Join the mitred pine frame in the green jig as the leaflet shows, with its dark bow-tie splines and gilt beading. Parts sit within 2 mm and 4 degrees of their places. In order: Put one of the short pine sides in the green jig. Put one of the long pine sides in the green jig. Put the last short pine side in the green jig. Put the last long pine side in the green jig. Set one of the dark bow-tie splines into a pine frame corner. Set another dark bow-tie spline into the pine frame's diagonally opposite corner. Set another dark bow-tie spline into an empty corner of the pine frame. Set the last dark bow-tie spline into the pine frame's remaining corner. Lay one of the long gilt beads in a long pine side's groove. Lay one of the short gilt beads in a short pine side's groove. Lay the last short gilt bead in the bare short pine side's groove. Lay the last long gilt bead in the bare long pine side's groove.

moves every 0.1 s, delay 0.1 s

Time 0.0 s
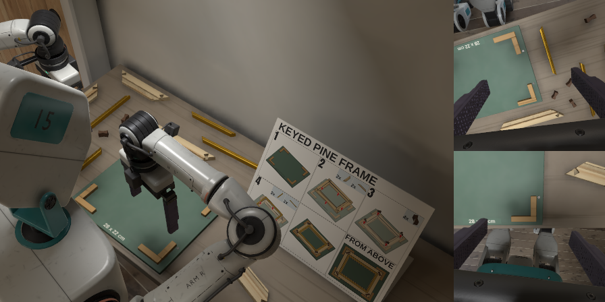C549 R457756432500600500567500425128e510701381 L402739491500600500433500575128e329688484

hold
B500500494
B501500479
L501500500 B502500461
B503500451
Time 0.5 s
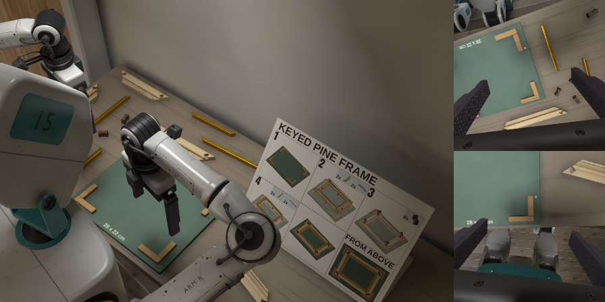C549 R460756428500600500562500421128e510701374 L410739491500600500438500579128e336688488

R501500499 B503500453
B502500464
B500500482
R499500501 L499500500
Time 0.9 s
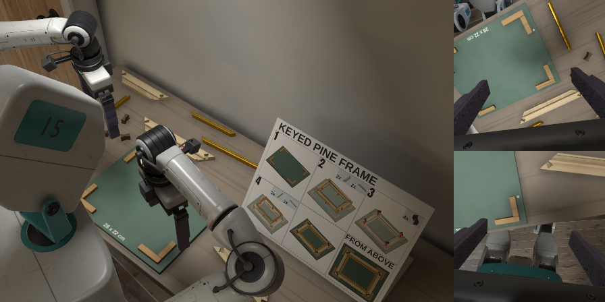C549 R466756422500600500553500415128e510701363 L423739490500600500447500585128e348688495

hold
hold
hold
hold
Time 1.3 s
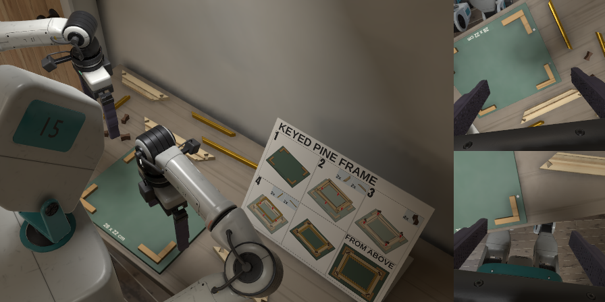C549 R465756422500600500553500415128e510701363 L422739490500600500447500585128e349688495

hold
R506504500500507500460
R513509500500514500460
R520515499500522500460
R526519499500529500500
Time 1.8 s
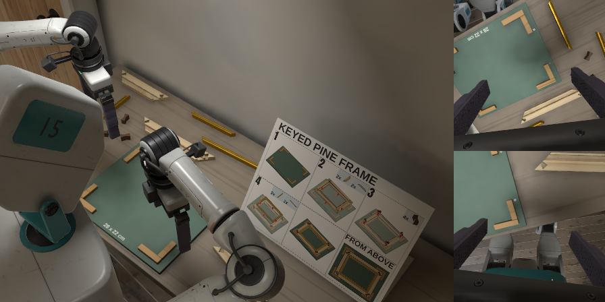C549 R469759422500600500540500408128e511702360 L422739490500600500447500585128e349688495

R530521499500533500460
R532522499500535500463
R531522500500535500500e506505485
R531522500501535499500
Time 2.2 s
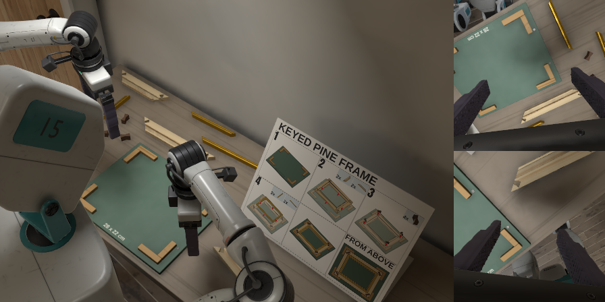C549 R481768421499600499495499400088e514705355 L422739490500600500447500585128e349688495

R532522499500536499500
R532522499500535500500
R530522500500534500500
R527521499500531499500
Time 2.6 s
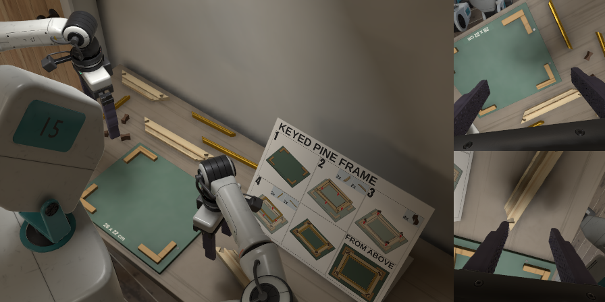C549 R497779421499600500438499421064e517710349 L422739490500600500447500585128e349688495

R520520499500522499500
R512517499500513500500
R505510500501506499500
hold
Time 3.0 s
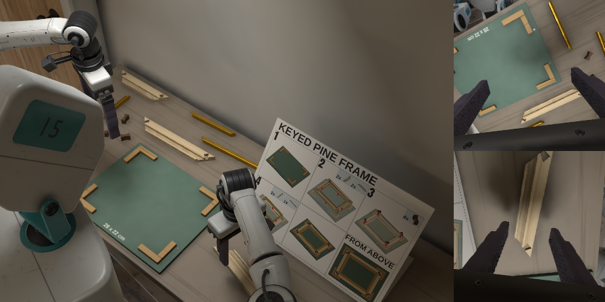C549 R504787421499600500418499443064e518713347 L422739490500600500447500585128e349688495

hold
hold
R500509501
R500519501
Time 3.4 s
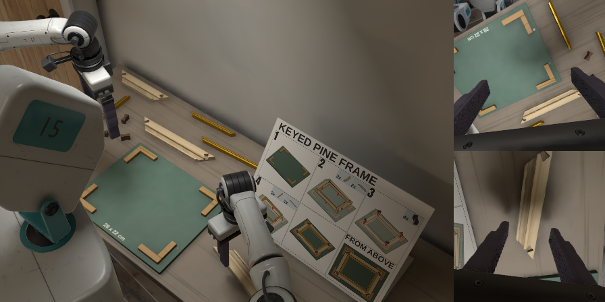C549 R504787421500600500418500443064e518713347 L422739490500600500447500585128e349688495

R500526500e501509505
R500527500
R500524500
R500517500
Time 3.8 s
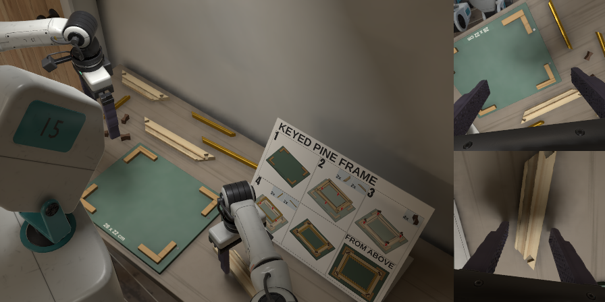C549 R504799421500600500418500443064e519718349 L422739490500600500447500585128e349688495

R500509500
hold
hold
R500500500500500500460
R500500500500500500460
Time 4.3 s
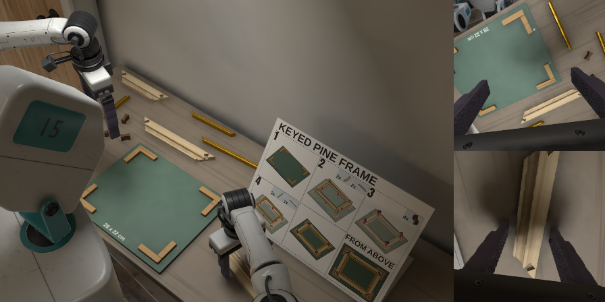C549 R504802421500600500418500443064e519719349 L422739490500600500447500585128e349688495

R500500500500500500460
R500500500500500500460
R500500500500500500490
R500500500500500500490
R500500500500500500490
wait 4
R500489500
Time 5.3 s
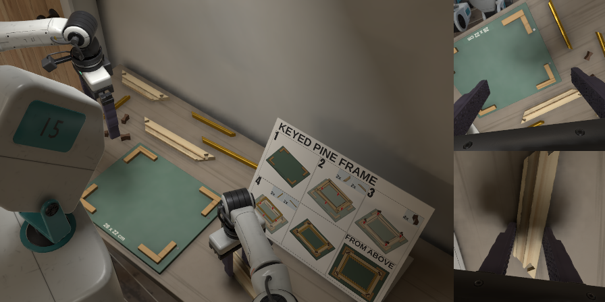C549 R504803421500600500418500443041e519719349 L422739490500600500447500585128e349688495

R498477501500498500500
R491468506499488500500
R483467510499478500500
R477476513499472500500
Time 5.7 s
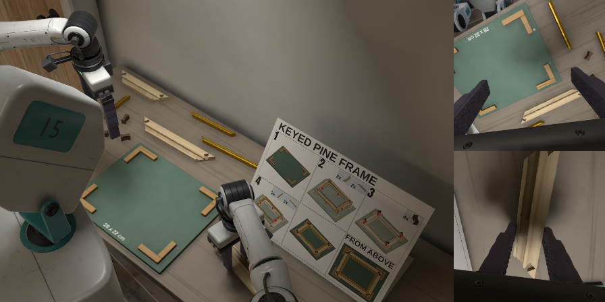C549 R502792423500600500426500433041e518714351 L422739489500600500447500585128e349688495

R474488515499468499500
R473495517500466499500e493496523
R473499517500465500500e492498524
R473500517500465500500
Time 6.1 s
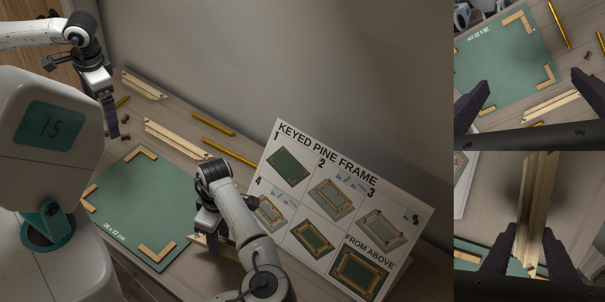C549 R492787429502600499461500408041e516713359 L422739490500600500447500585128e349688495

R473500516500466499500
R473500517500466499500
R473500517500466500500
R473500517501466500500
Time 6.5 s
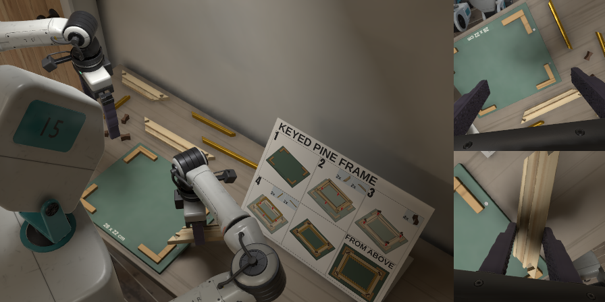C549 R478787437503600500520500402041e510714372 L422739490500600500447500585128e349688495

R473501517501466499500
R474502516501467499500
R476504514501470499500
R484510510501479500500
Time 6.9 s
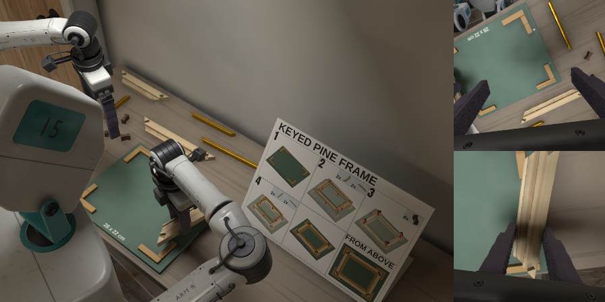C549 R466787445503600503566500425041e505716381 L422739490500600500447500585128e349688495

R492514506500489500500
R497509502500495500500
R499503500
hold
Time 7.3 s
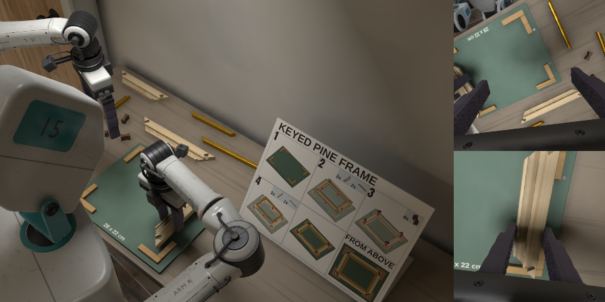C549 R463792447503600503577500437041e504718384 L422739490500600500447500585128e349688495

R500500500
hold
R500502500
R501504499500500501500
R500506499501500500500
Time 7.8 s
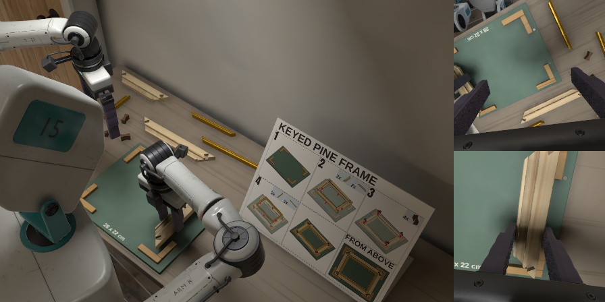C549 R463792447502600503577500436041e505719383 L422739490500600500447500585128e349688495

R500507500503500498500
R500508500
R500507500501500499500
R500506500
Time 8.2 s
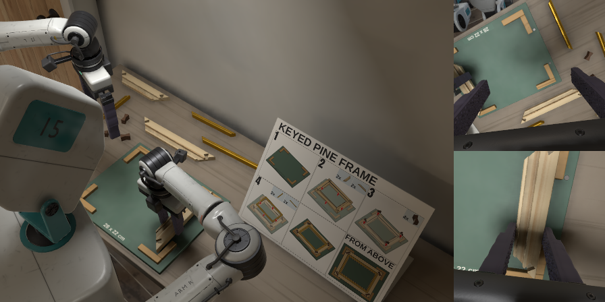C549 R463796447504600506577501437041e505720383 L422739490500600500447500585128e349688495

R499505499
R499503498
R500502498
R500502498499500501500
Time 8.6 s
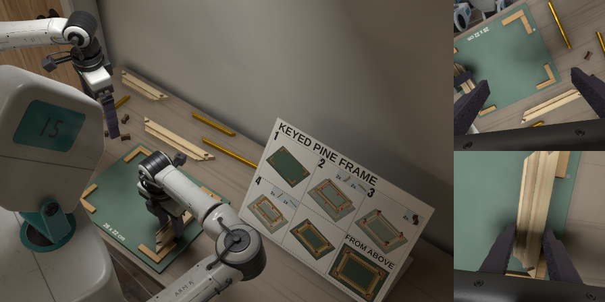C549 R463797446505600506577501437041e505721383 L422739490500600500447500585128e349688495

R500503499497500502500
R500503499496500503500
R500503499497500503500
R500503500498500502500
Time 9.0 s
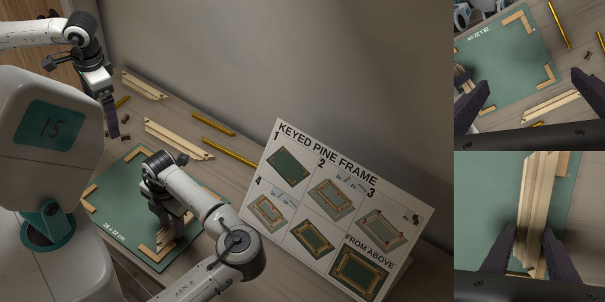C549 R463799446501600502577501436041e505723383 L422739490500600500447500585128e349688495

R500503500498500502500
R500503500
hold
R500502500
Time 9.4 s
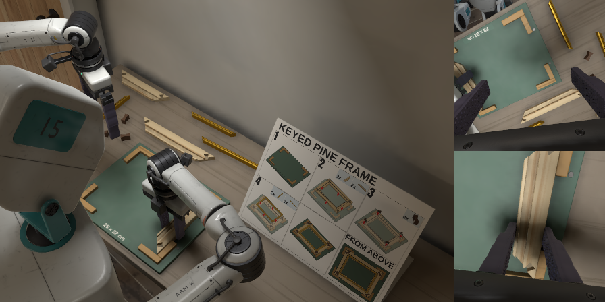C549 R463799446499600500577501436041e505724384 L422739489500600500447500585128e349688495

hold
hold
R500500500
hold
hold
hold
R500500500500500500523
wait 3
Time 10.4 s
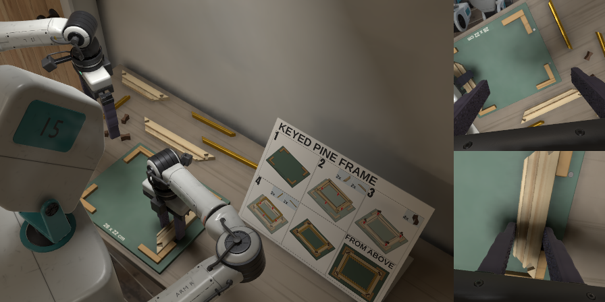C549 R463800446499600500577501436063e505724384 L422739490500600500447500585128e349688495

hold
hold
R501491500 L495503504500494500460
R503482499 L489506508500487500460
R514476493 L483509513500479500460
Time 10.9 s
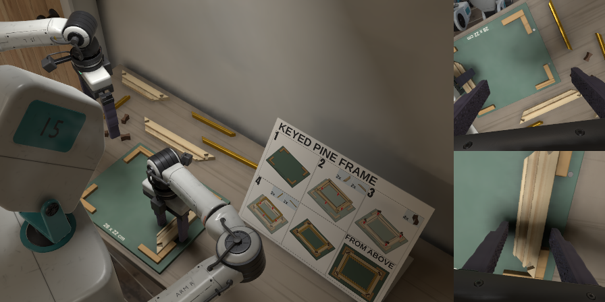C549 R463797446499600500577501436064e505722383 L421740491500600500441500581128e347690495

R528474486 L478512517500473500500
R540480480499500500500 L476514518500470500500e477516495
R547487477499500499500 L474515520500468501460e475503483
R550492476 L472514521501466501475e476504483
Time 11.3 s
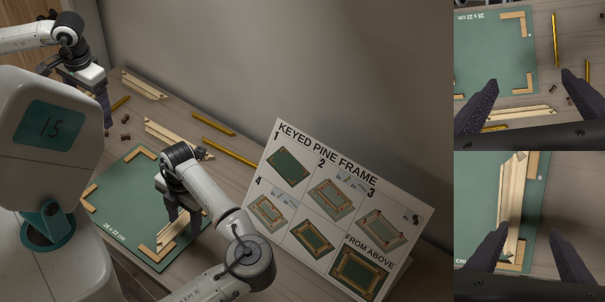C549 R477787439499600500577501436064e512718370 L411746498501600499413501550088e336697493

R550495475 L473514521501466501500e478509487
R547497477 L474515521500467501500e481506486
R543497479 L475515521500467501500e484499482
R534497483 L477514521501467501500
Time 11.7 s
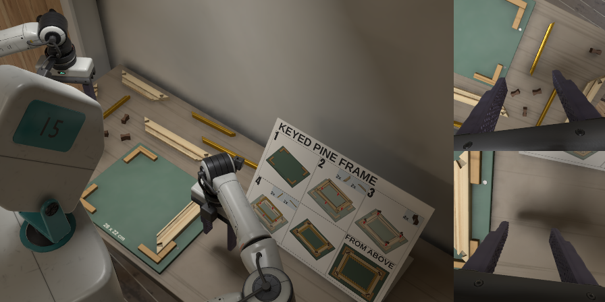C549 R498785429499600500577501436064e518719354 L399752508501600499400501500064e327700487

R523498489 L479513521501467501500
R511499495 L483513521500467501500
R503500499 L486513521500467500500
L488512521501466500500
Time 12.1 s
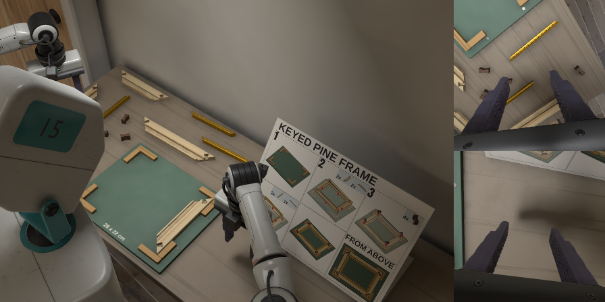C549 R507784424499600500577501436064e519719350 L391758517500600499413500450064e325697481

R500500500 L490511520501467500500e502496500
L493511521500467500500
L495512523500467500500
L495513526500467501500
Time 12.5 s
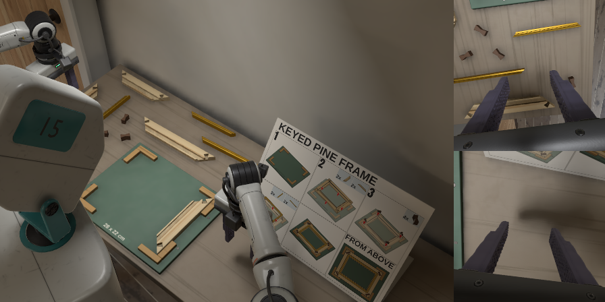C549 R507784424500600500577500436064e519719350 L387764527500600499450500413064e327695483

L495514528501467500500
L496515531501467500500
L496515534500466500500
L496516537501466500500
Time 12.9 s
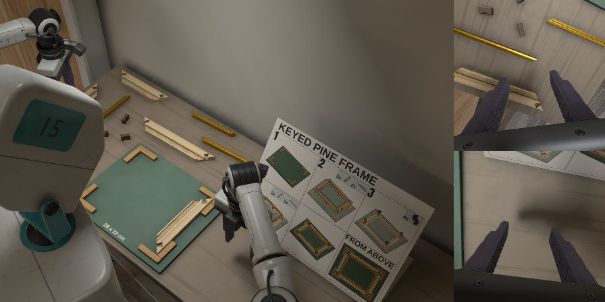C549 R507784424500600500577500436064e519719350 L385769538500600499493499400064e331695487

L496517540501467500500
L496518542501467500500
L497519543501467500500
L498518541501469500500
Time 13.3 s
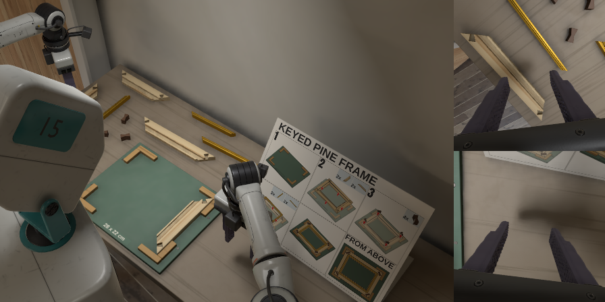C549 R507784424500600500577500436064e519719350 L383777555500600499544499410064e338700496

L497518537501472500500
L497517527501480500500
L499515516501489500500
L501508507501495500500
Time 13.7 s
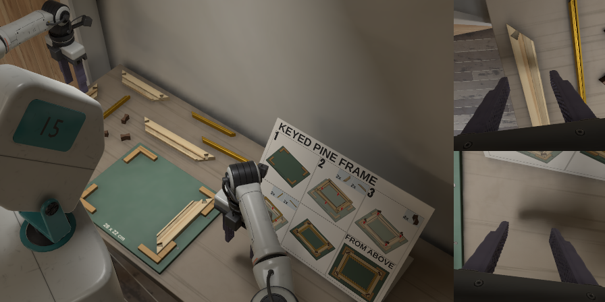C549 R507784424500600500577500436064e519719350 L382786572500600499578499437064e348709506

L501502502
hold
hold
hold
L501509499
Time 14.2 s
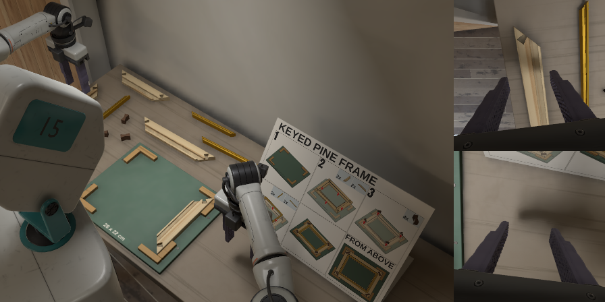C549 R507784424500600500577500436064e519719350 L382787573500600500580500440064e348709506

L502519498
L502527498
L502528498
L501523499
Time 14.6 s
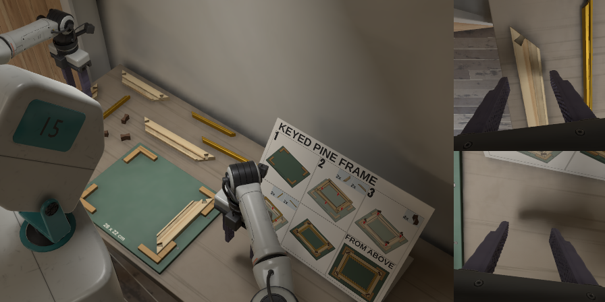C549 R507784424500600500577500436064e519719350 L383795572500600500579500439064e348712507

L501517499
L501509500
L500503500
hold
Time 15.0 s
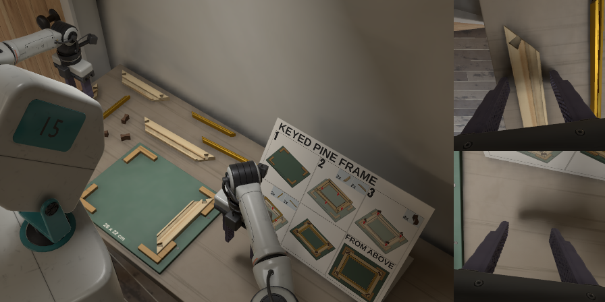C549 R507784424500600500577500436064e519719350 L383802572500600500580500439064e348715508

L500500500500500500460
L500500500500500500460
L500500500500500500460
hold
L500500500500500500460
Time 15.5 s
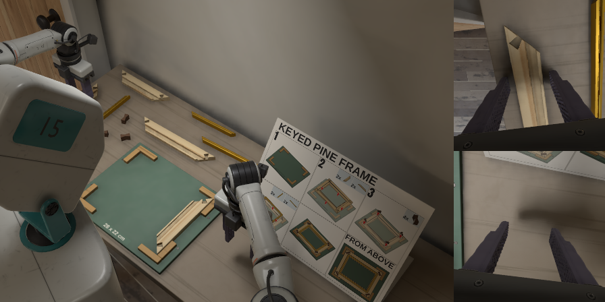C549 R507784424500600500577500436064e519719350 L383803572500600500580500439041e348715508

L500500500500500500460
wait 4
L500490500
L501479498
L504468490500502500500
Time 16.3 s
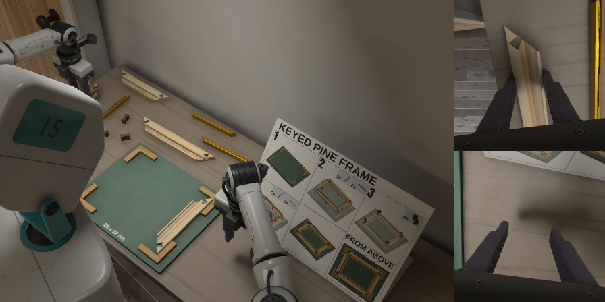C549 R507784424500600500577500436064e519719350 L383800572500600500580500439042e347713507

L506462481500503500500
L510464469499504500500
L514471458499505501500
L516479451499506501500
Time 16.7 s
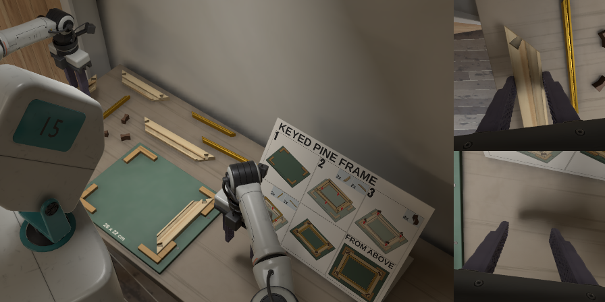C549 R507784424500600500577500436064e519719350 L387785561500600501576500435042e342701500

L517484448499507500500
L518487447499507500500e492477478
L519489448499507500500e495480480
L519490451499507500500
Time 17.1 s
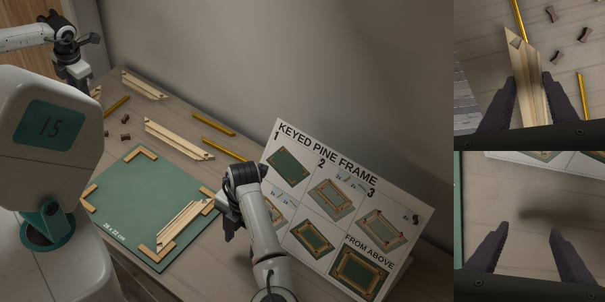C549 R507784424500600500577500436064e519719350 L394777538500600501569501428042e338691490

R500500500 L516491455499506500500
L513493465499505499500
L510495476499503499500
L505498488499502500500
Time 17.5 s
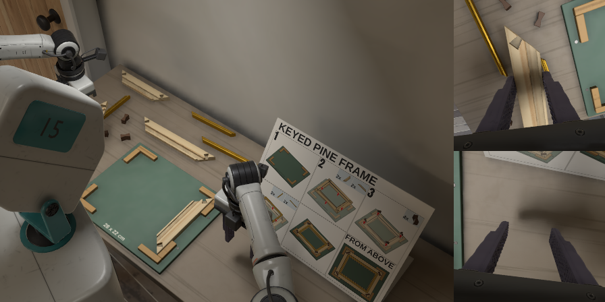C549 R507784424500600500577500436064e519719350 L400774521500600501563501422042e336687485

hold
L501500499499500500500
hold
hold
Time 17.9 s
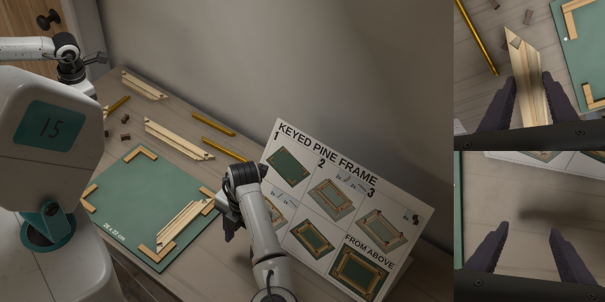C549 R507784424500600500577500436064e519719350 L401774518500600500562500422042e336687485

L499500500
L498501499e497503501
L498502497e494508502
L497504495e491513503
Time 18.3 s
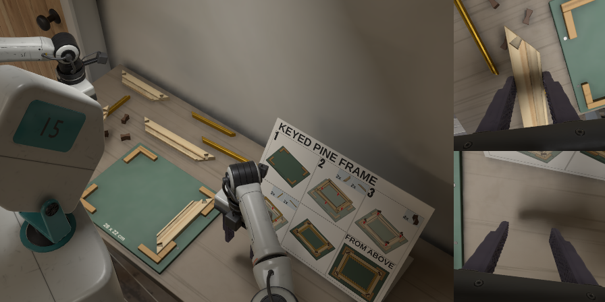C549 R507784424500600500577500436064e519719350 L400774518500600500562500422042e335688485

L498506492e489518506
L500507491e489524509
L502509489500501501500e490531513
L504508489500503501500e492537516
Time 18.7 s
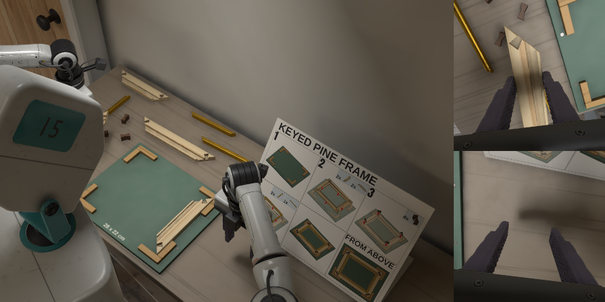C549 R507784424500600500577500436064e519719350 L400777514500600500562500421042e330699489

L507507489500505500500e496538517
L509506488499506500500e500539518
L511505488499506500500e505537518
L513504489500507501500e510535519
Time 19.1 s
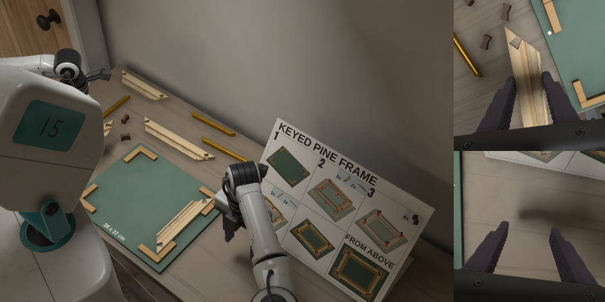C549 R507784424500600500577500436064e519719350 L404780509500600500555499417042e330716496

L514502489500508501500e515531519
L515500489500508500500e516527517
L516498490500509500500e517520515
L516497491500510500500e519514515
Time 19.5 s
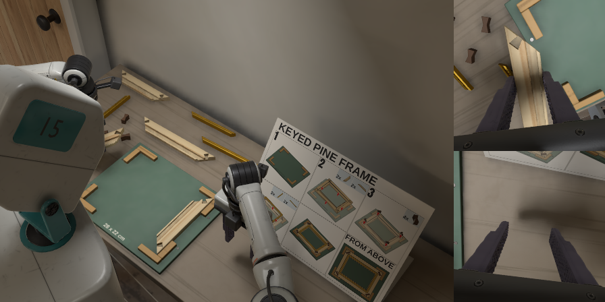C549 R507784424500600500577500436064e519719350 L410780504500600500545500411042e335726502

L516495492500510500500
L516493493499510500500
Re499500500 L515491494499510500500e519503510
Re500500499 L514490495500509500500e517498508
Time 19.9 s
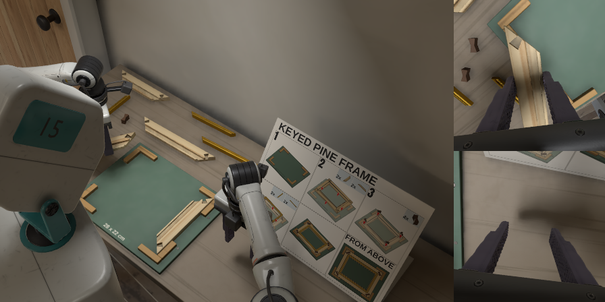C549 R507784424500600500577500436064e519719350 L418777501500600499529499404042e346731509

L513489496501509500500e516497506
L511489497500508500500e514497505
L509490498499506500500e511496504
L506492499500504500500e509497502
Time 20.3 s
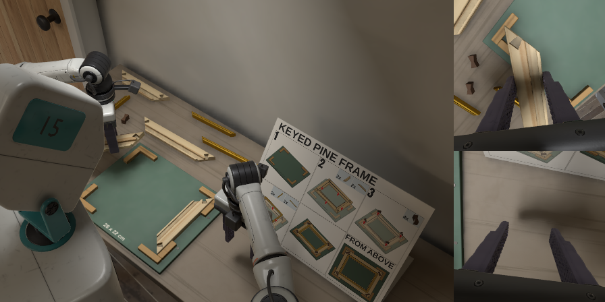C549 R507784424500600500577500436064e519718350 L423773499500600500517500402042e353730512

L505493500500503500500e505498502
L503495499500502500500e504497501
L501498499500501500500
hold
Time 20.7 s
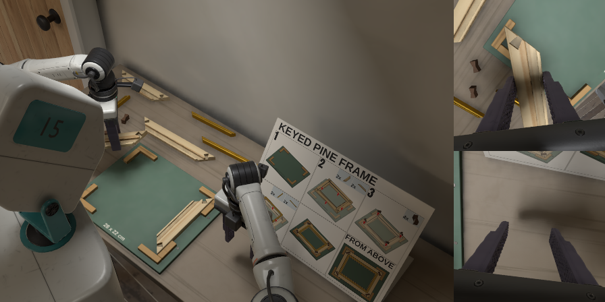C549 R507784424500600500577500436064e519719350 L424771499500600500514500401042e355729513

hold
L508503497500504500500
L518506493500510500500
L528510488500515501500
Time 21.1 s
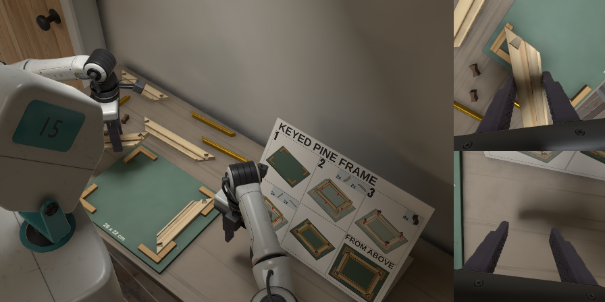C549 R507784424500600500577500436064e519719350 L428772497500600500506500400042e359729514

L536513485500519501500
L542515483500523501500
L545516481500525500500
L546518480501525500500
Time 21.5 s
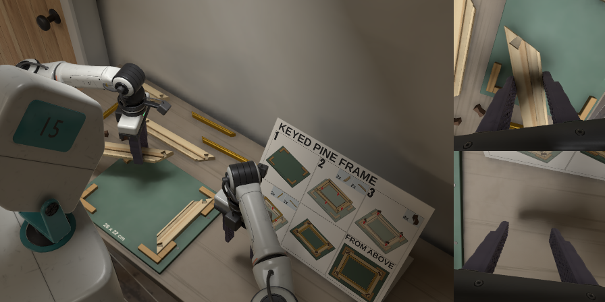C549 R507784424500600500577500436064e519719350 L446779490498600500473499404042e380730517

L546518481501525500500
L543518483500523500500
L537518485500520500500
L524519490500513500500e524503494
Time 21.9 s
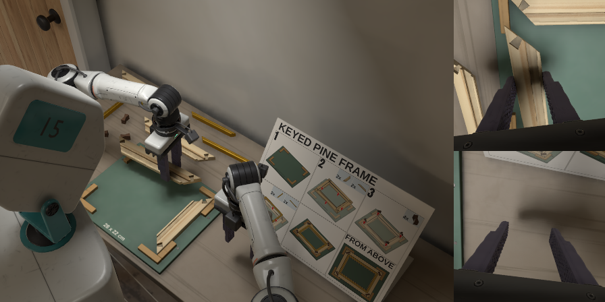C549 R507784424500600500577500436064e519719350 L464787482497600502441499419042e401733514

L511517496500506499500e509503497
L504509499500502499500
hold
hold
